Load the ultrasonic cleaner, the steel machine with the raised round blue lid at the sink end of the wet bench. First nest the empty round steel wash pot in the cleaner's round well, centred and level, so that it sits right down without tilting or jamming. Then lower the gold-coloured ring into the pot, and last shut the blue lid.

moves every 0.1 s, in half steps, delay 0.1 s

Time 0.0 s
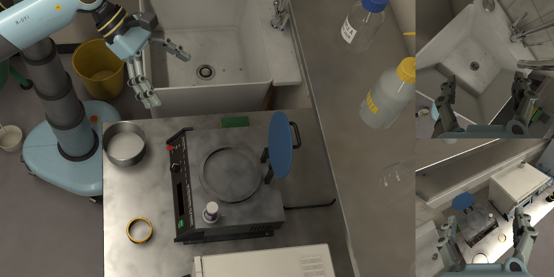C562 R495686378568563463453499412104e387661360 L516790574541591505572472437104e421771563

hold
R498494501 L500494500
R498480501e500482500 L500480500e500482500
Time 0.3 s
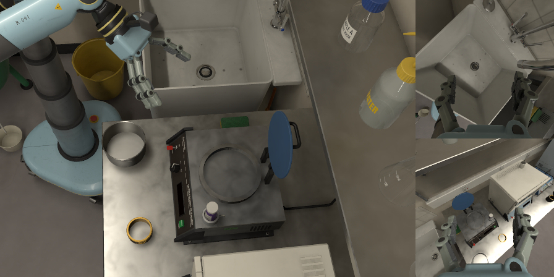C562 R495685378568563463453499412104e387661361 L516790574541591505572472437104e421771563

R500464500e502468499 L498464501e500464500
R499452498e500450503 L500452500e500456500
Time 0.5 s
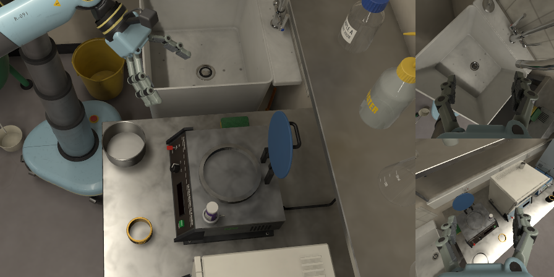C562 R495681378569563463453499412104e387657361 L516786575541591505572472437104e421767563

R497450500e495444506 L499450498e503456500
R498450501e495448506 L500450500e503458500
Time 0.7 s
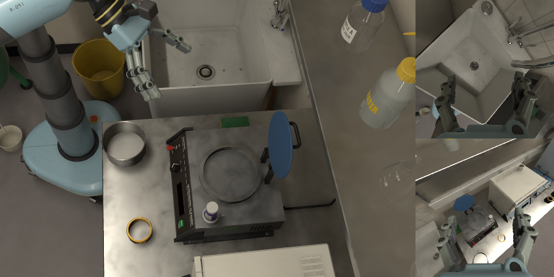C562 R495676378568563463453499412104e386651362 L516780574541591505572472437104e421762563

R500458503e498458501 L498458501e500460500
R500462500e502462499 L498462501e498460501
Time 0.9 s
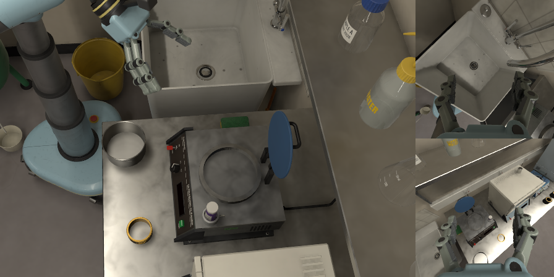C562 R495671378568563463453499412104e386646362 L516776575541591505572472437104e421758563

R500468500e505472494 L500468500e497462500
R500482500e507490489 L500482500e496472498
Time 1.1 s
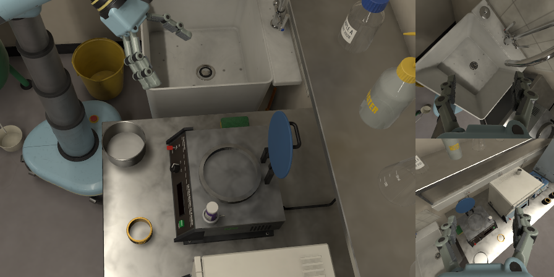C562 R495667378568563463453499412104e387642361 L516772575541591505572472437104e421753563

hold
hold
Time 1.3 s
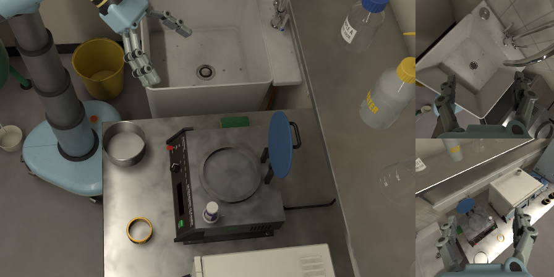C562 R495667378568563463453499412104e387642360 L516771575541591505572472437104e421752563

hold
hold
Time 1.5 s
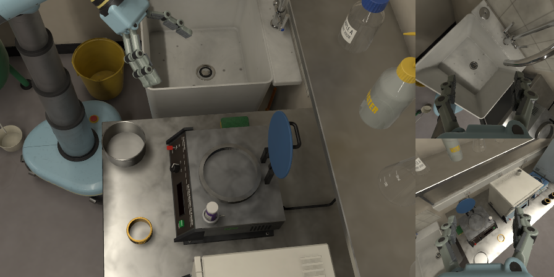C562 R495667378568563463453499412104e387642361 L516772575541591505572472437104e421752563

hold
R500502500
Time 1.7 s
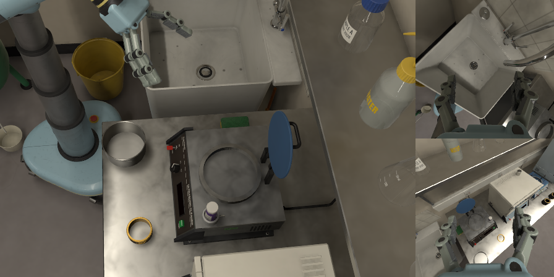C562 R495667378568563463453499412104e387642361 L516771575541591505572472437104e421752563

R507514502501498502500
R518534504502496503500
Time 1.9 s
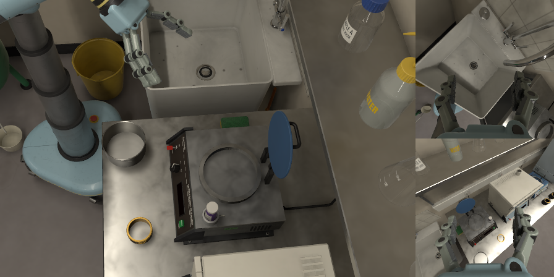C562 R496668378568563464454499411104e388643360 L516771575541591505572472437104e421752563

R528556506504496502500
R535578509505494504500
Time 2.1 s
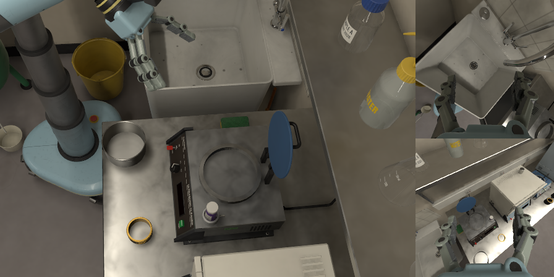C562 R499674379568565466455500411104e391646359 L516771575541591505572472437104e421752563

R539602511506492505500
R537624515509492505500
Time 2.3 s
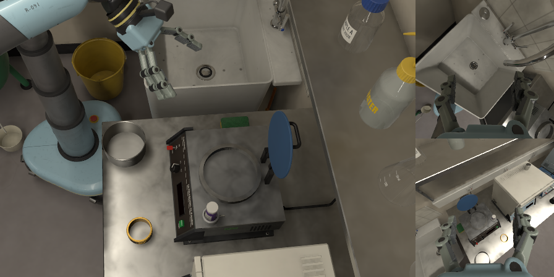C562 R503685380568567469458501409104e396653357 L516771575541591505572472437104e421752563

R532644521512492506500
R521664524513492507500
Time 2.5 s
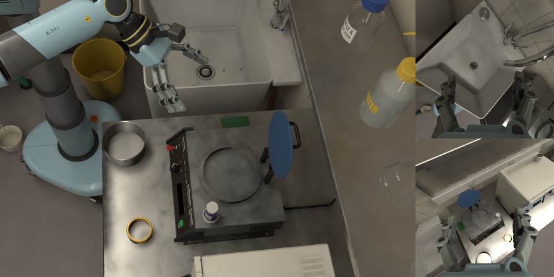C562 R507701382567570474461504408104e401662355 L516771575541591505572472437104e421752563

R504678528516494508500
R485688529517496509500
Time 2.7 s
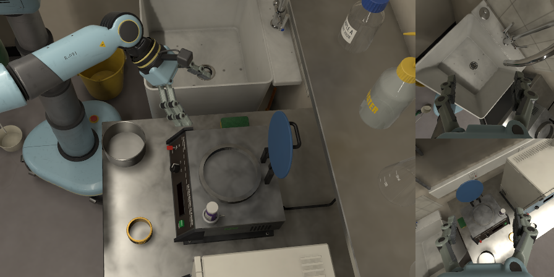C562 R508721384565573480463508408104e403677353 L516771575541591505572472437104e421752563

R465694530517498509500
R445694533517502509500
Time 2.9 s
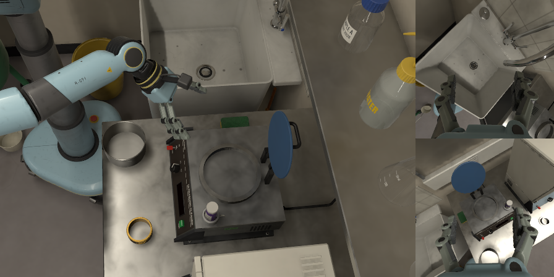C562 R505743387563576485463512408104e402690353 L516771574541591505572472437104e421752563

R423688535519506511500
R405678534517508509500
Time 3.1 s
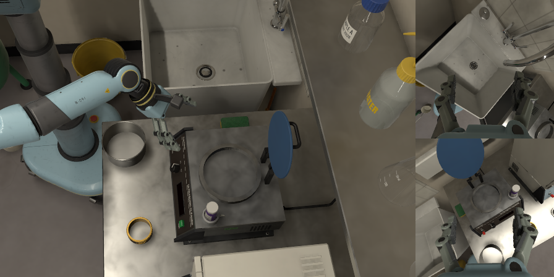C562 R497764391560580489461517410104e396706356 L516771575541591505572472437104e421752563

R389662530516508511500
R381642526513510510500
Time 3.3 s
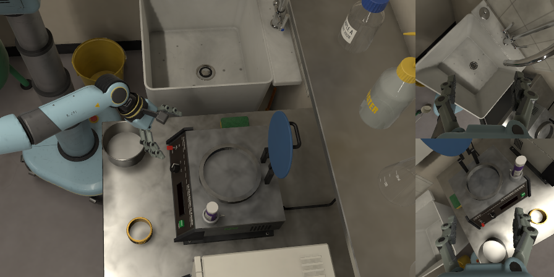C562 R485782394557582492457521412104e386717359 L516771575541591505572472437104e421752563

R379622523509512511500
R380604522509512511500
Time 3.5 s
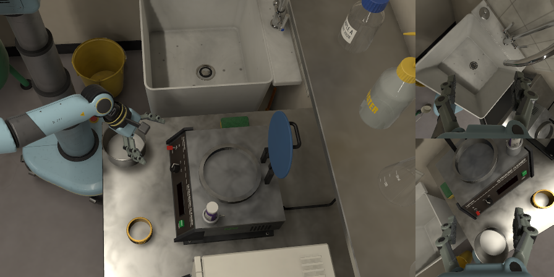C562 R471796397554584492453522415104e375724364 L516771574541591505572472437104e421752563

R389584520507512509500
R401566516505512509500
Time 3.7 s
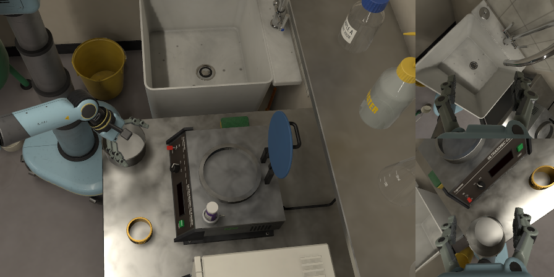C562 R459806399550586492448523418104e365728369 L516771575541591505572472437104e421752563

R414548513503510508500
R433534509502506506500
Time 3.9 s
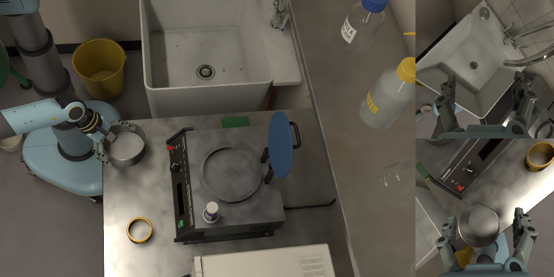C562 R449811401548587492444523420104e357730373 L516771575541591505572472437104e421752563

R454522506501504504500
R477512503
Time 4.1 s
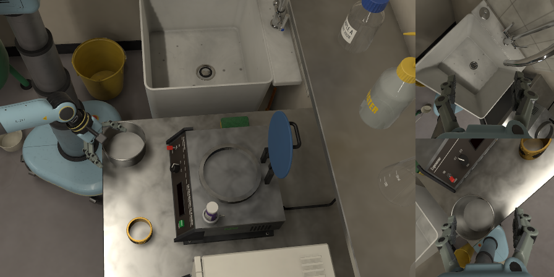C562 R443814402547588491443522421104e353730375 L516771575541591505572472437104e421752563

R493504501
R499500498500500503500
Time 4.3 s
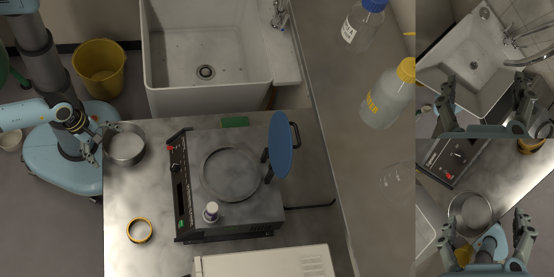C562 R443815402546588491443522421104e352730375 L516771575541591505572472437104e421752563

hold
hold
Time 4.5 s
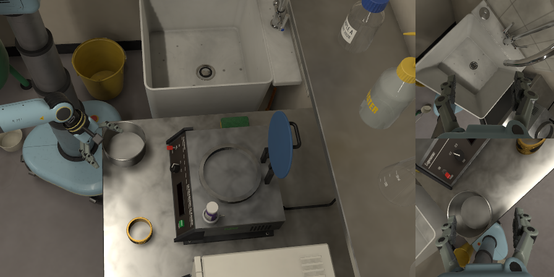C562 R443815402545589491442521421104e352730375 L516771575541591505572472437104e421752563

R488514501500500500460
R479530499500500500460
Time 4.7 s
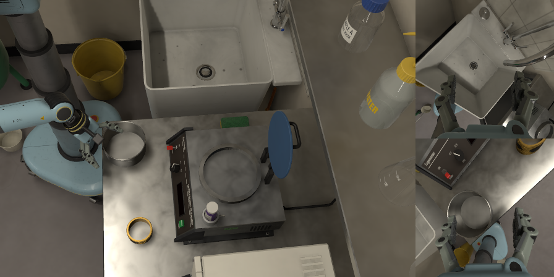C562 R442816402545589491442521421102e351731376 L516771575541591505572472437104e421752563

R486544498499500498460
R500552497499500498460
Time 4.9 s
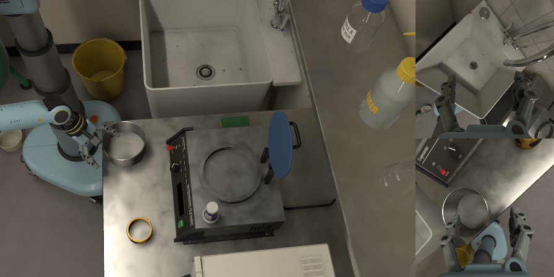C562 R440821402546588491443521421080e348734380 L516771575541591505572472437104e421752563

R506548498500502500460
R506538498501502502464
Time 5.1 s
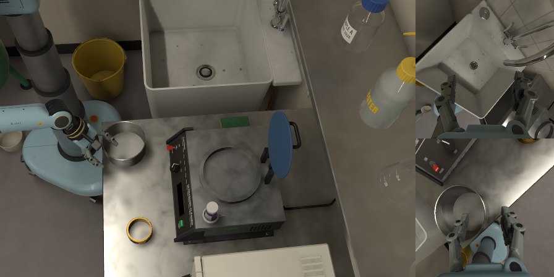C562 R440826402546588490442521421051e348738385 L516771575541591505572472437104e421752563

R504532499
R503526500500500500500
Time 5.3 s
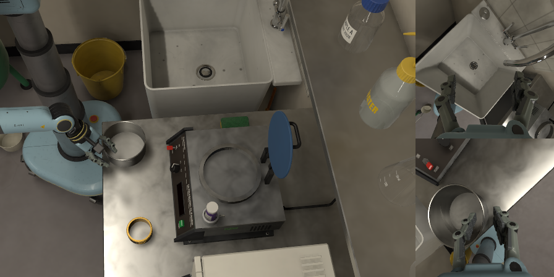C562 R441830401545589491442521421030e348741388 L516771575541591505572472437104e421752563

R503514500
hold
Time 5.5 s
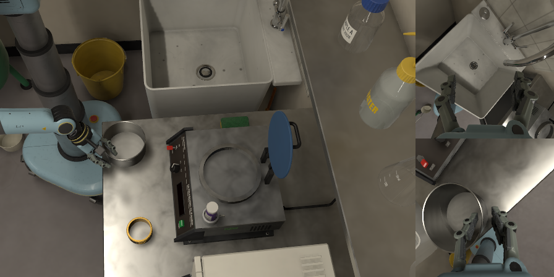C562 R441832402546589491442521421030e348742390 L516771575541591505572472437104e421752563

hold
R499500498500500500470
hold
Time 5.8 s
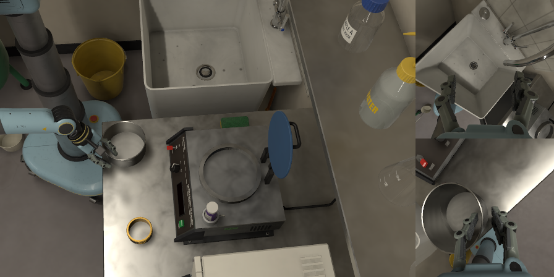C562 R441832401546589491442521421030e348742390 L516771575541591505572472437104e421752563

hold
hold
